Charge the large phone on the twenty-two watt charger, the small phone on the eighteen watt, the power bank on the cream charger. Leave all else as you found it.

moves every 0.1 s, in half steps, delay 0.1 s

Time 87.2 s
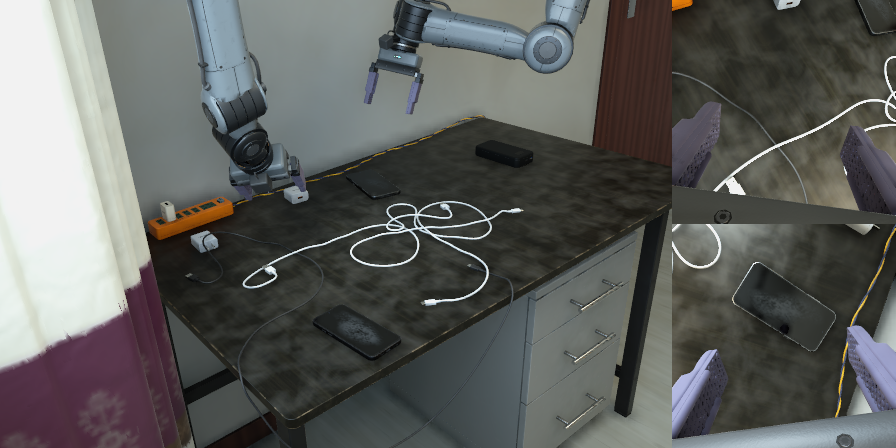C527 R523611617472593477410482540094e605574587 L464620529512574566599487495094e458495462

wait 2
L497502502499496498500
L494504505499492496500
L491506509499486491500
L488508511496480488500
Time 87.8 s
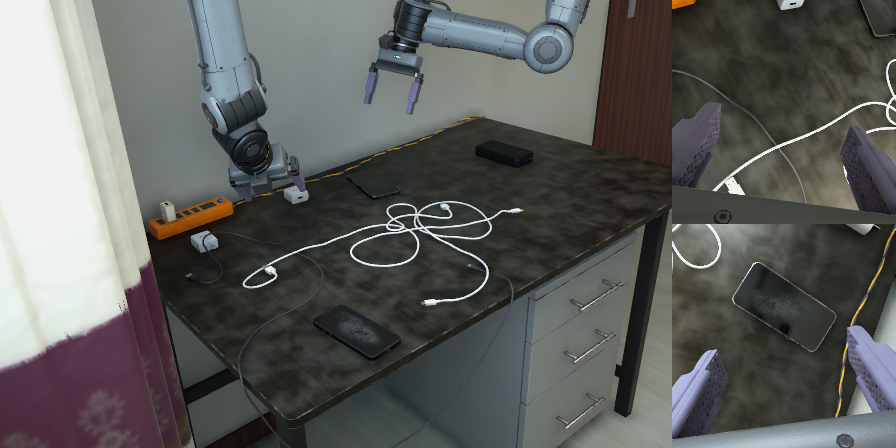C527 R523611617472593477410482540094e605574587 L463621530511574567599485500094e459496462

L482510513497476485500
L479512515497470482500
L474512519496464481500
L472514520495460476500
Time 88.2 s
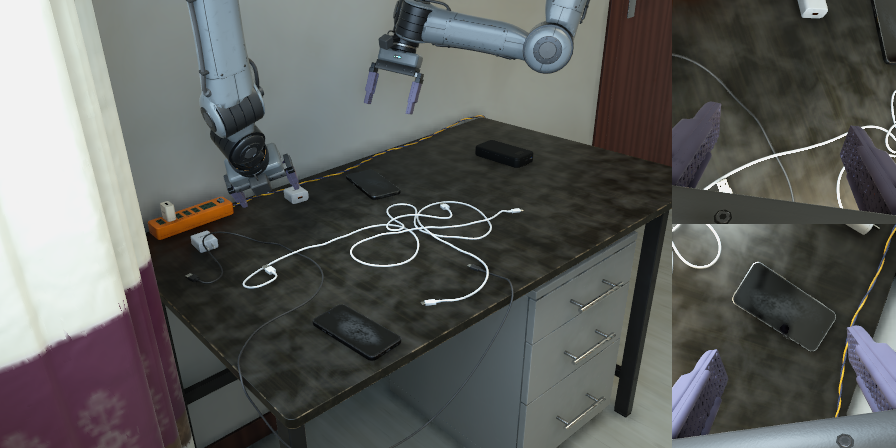C527 R523611617472593477410482540094e605574587 L459623533508574567595475517094e460499460

L468516521496456474500
L465516523497450472500
L463516524499446468500
L459516522500442466500e517538490
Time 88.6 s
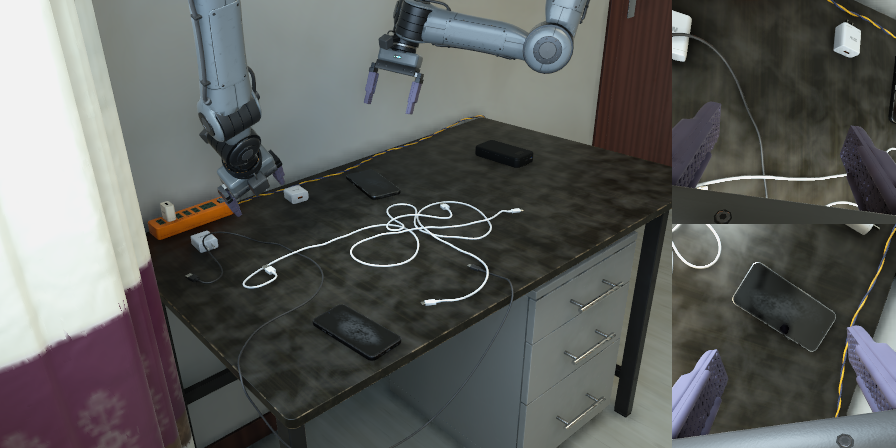C527 R523611617472593478410482540094e605574587 L451627538499575566573456552094e463507459

L459514522502438464500e520542490
L460516519500436463500
L457514519502434462500
L454512518505430459500
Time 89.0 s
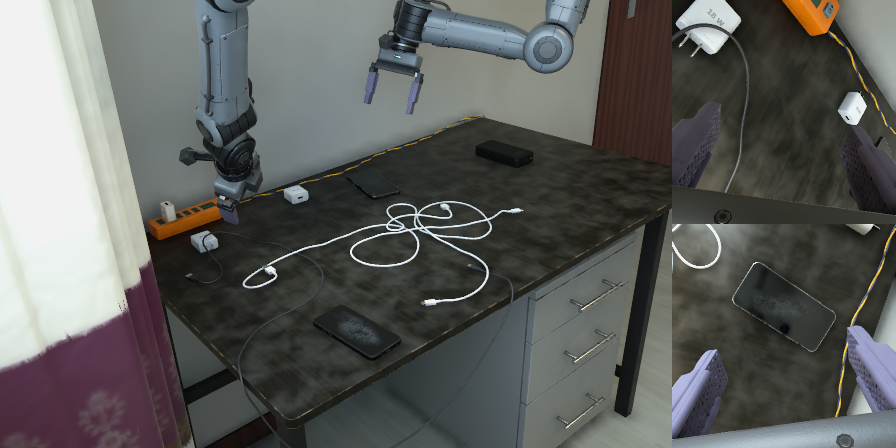C527 R523611617472593477410482540094e605574587 L442630543489576564527441576094e467516457

L456514514507430458500
L459514512508428460500
L461514511510428459500
L464514508511428457500e526546501
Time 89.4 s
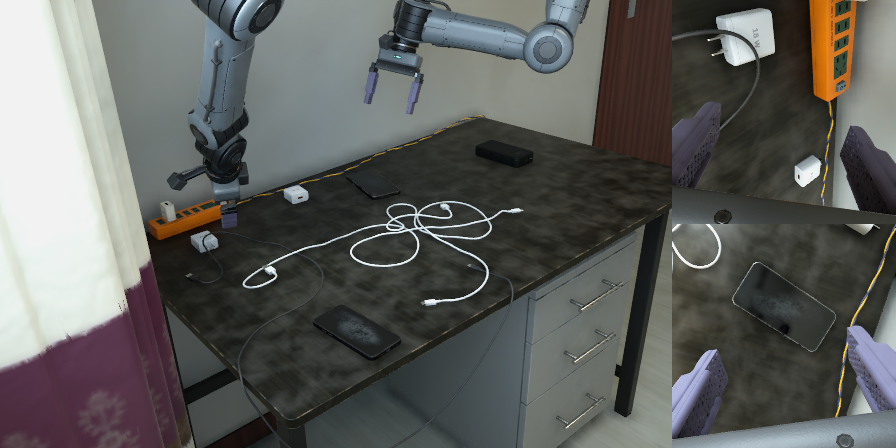C527 R523611617472593477410482540094e605574587 L434633546481578560473437573094e470523457

L466512505512430459500
L471514501511432460500
L474514501512432462500
L478514501512434465500
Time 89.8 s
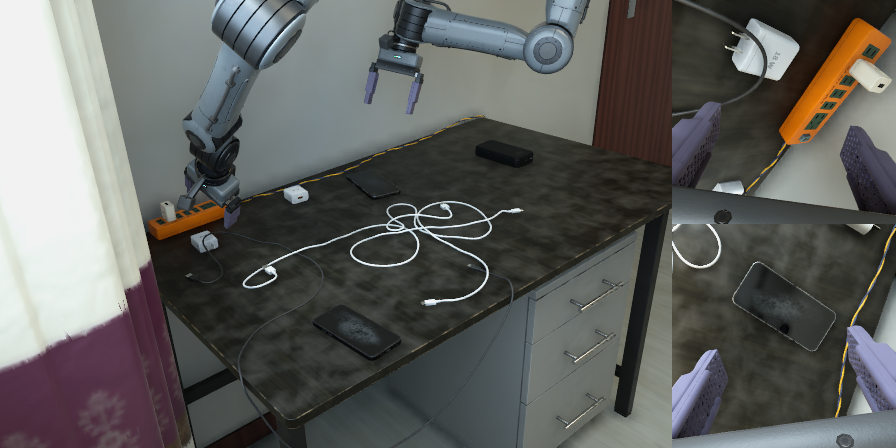C527 R523611617472593478410482540094e605574587 L425636547474580554419451532094e476535459

L483512497513440466500
L485512496512444469500e515526511
L488514497511448470500e511522512
L492512499510452473500e513522511
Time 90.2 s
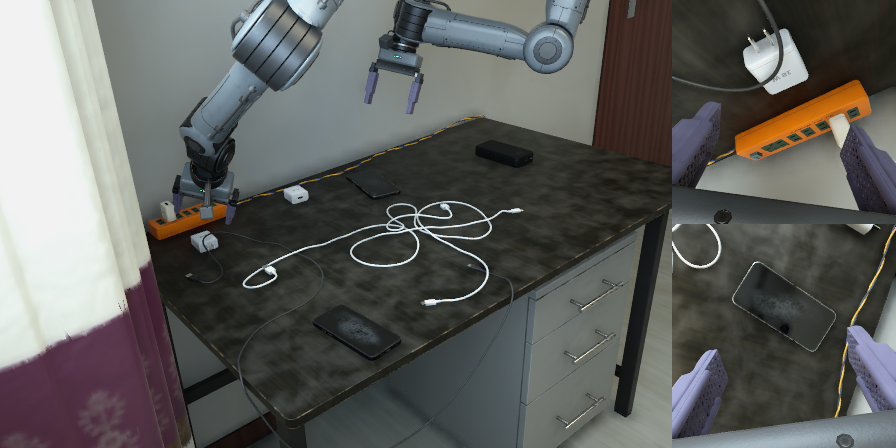C527 R523611617472593477410482540094e605574587 L422639546471582549404474487094e480541461

L493510497510456476500e514522509
L496510495508462480500e513518508
L498508497507470483500e510516507
L499506498505476486500e507512507
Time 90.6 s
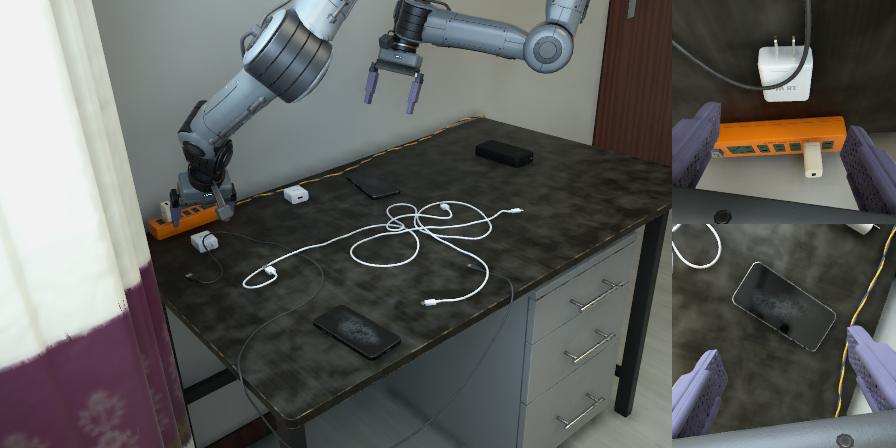C527 R523611617472593477410482540094e605574587 L421642546470584546410492456094e483545463

L499506498505482489500
L499504498503488493500
L500502500
hold
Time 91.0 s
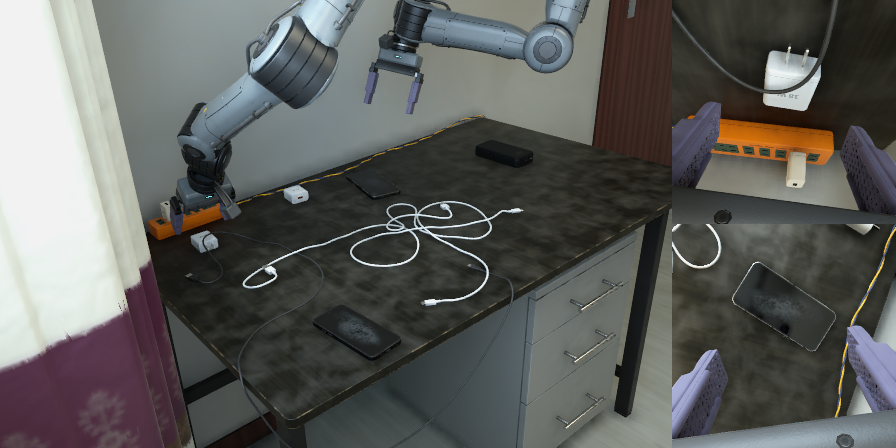C527 R523611617472593477410482540094e605574587 L420643545471585544416500445094e484547464

L500500500500500500500
hold
hold
L492520513500500500472
L485538523
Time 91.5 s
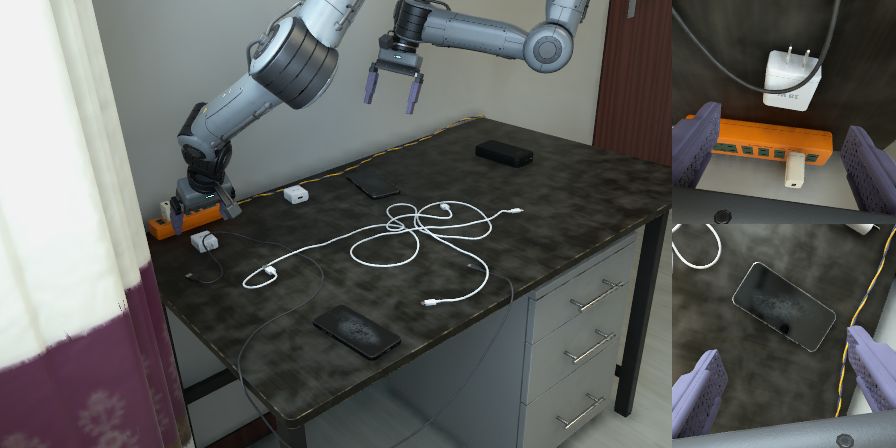C527 R523611617472593477410482540094e605574587 L420643545471585544416500445094e484547464

L488544524
L491540514
L495530506
L498516501500498500500
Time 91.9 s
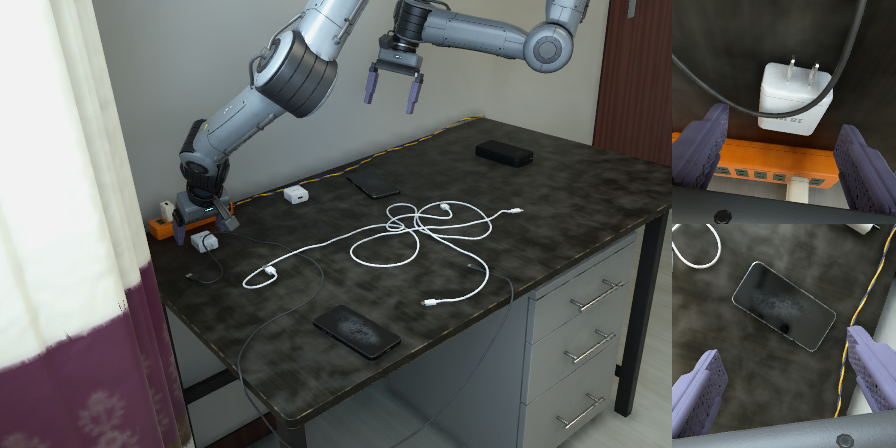C527 R523611617472593478410482540094e605574587 L417653550471585544416500445068e483553474

L499506498
hold
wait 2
L500500500500500500460
L500500500500500500460
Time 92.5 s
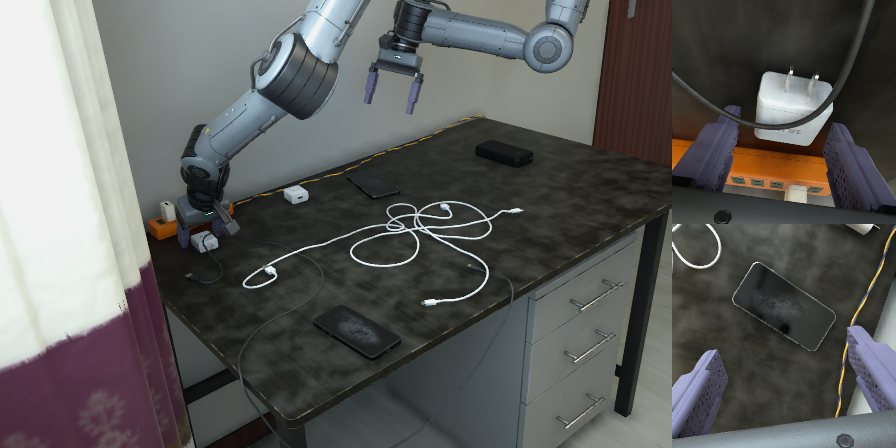C527 R523611617472593477410482540094e605574587 L417654550471585544417500445066e483554474

L500500500500500500460
hold
hold
L500500500500500500460
L500500500500500500460
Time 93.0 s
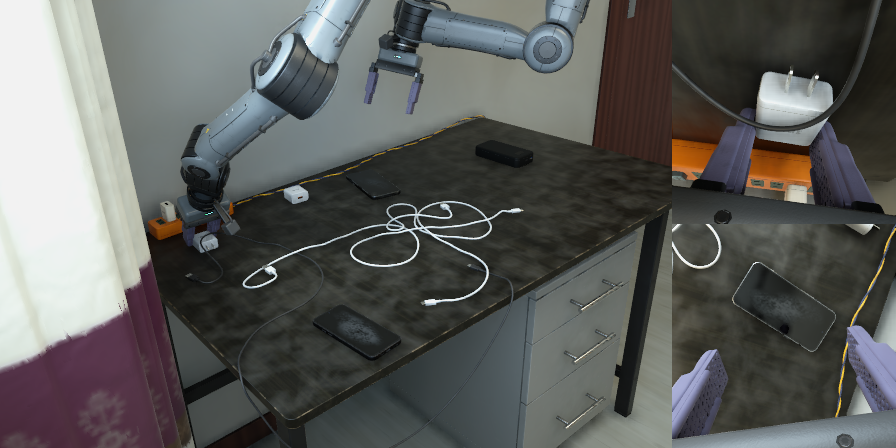C527 R523611617472593477410482540094e605574587 L417654550471585544417500445041e483554474

L500500500500500500490
L500500500500500500490
L500500500500500500490
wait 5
L482500503
L465498506
L456498507
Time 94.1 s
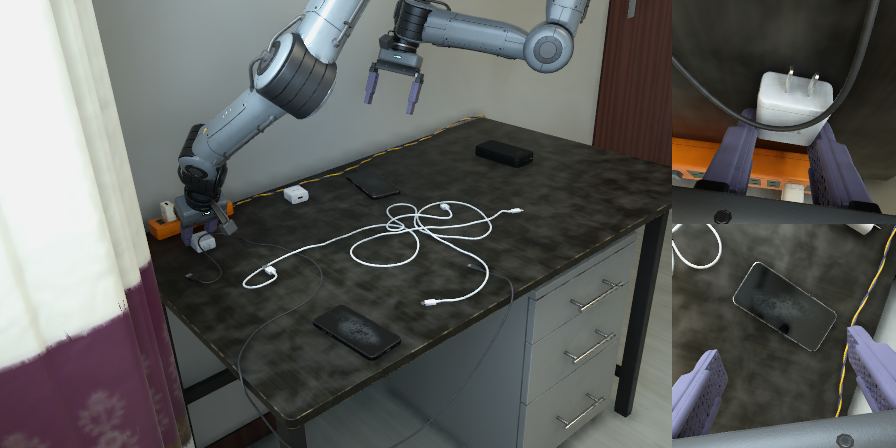C527 R523611617472593477410482540094e605574587 L414654550471585544417500445041e481554477

L459494508
L466476505509500506500
L474456501518500512500
L485446496523500515500
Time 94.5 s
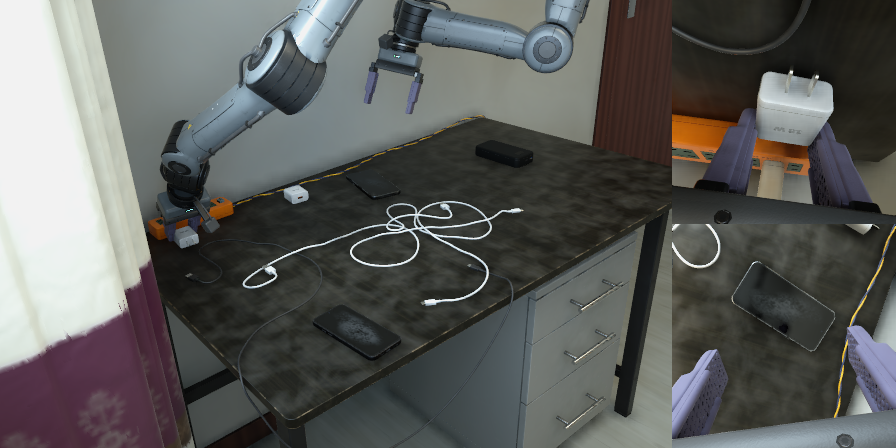C527 R523611617472593478410482540094e605574587 L406649551467580550417500445041e480553477

L493444497524500517500
L499460498518500512500
L500478500509500506500
L498490501
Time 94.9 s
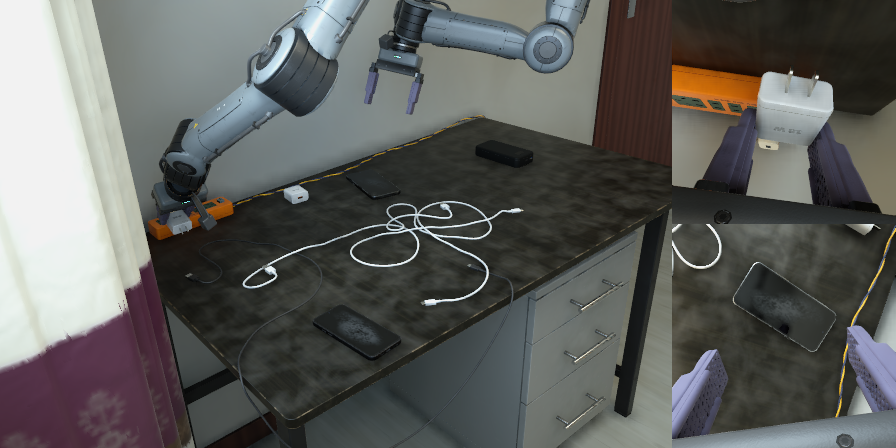C527 R523611617472593477410482540094e605574587 L405640551461570560417500445041e483551470

L500498500501500502500
hold
hold
L523500508497516500500
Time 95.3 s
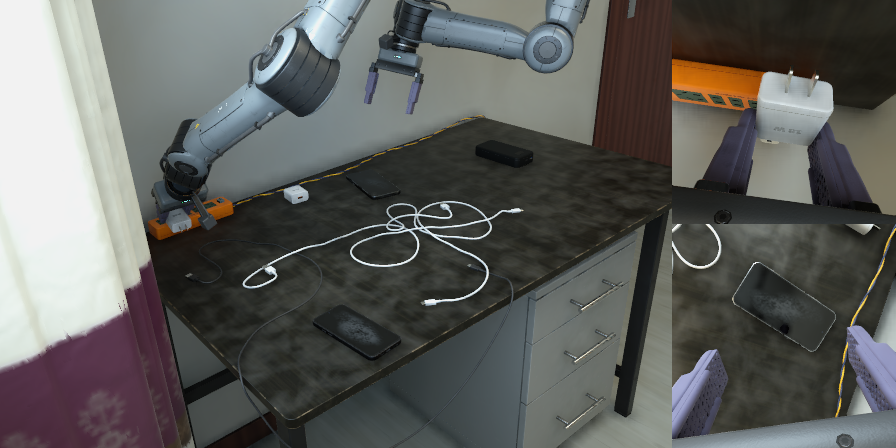C527 R523611617472593477410482540094e605574587 L405640551460569560417500445041e484551470

L549502517496534501500
L571504523494548502500
L588506526491558501500
L593504527490564503500
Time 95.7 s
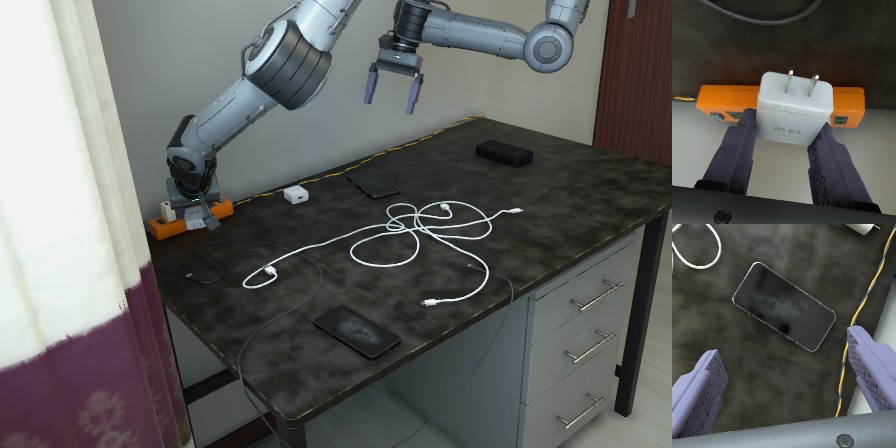C527 R523611617472593477410482540094e605574587 L420640556481572566403497476041e480547468

L595504525490566503500
L595504525491564501500
L595504523491564501500
L595504523490564503500
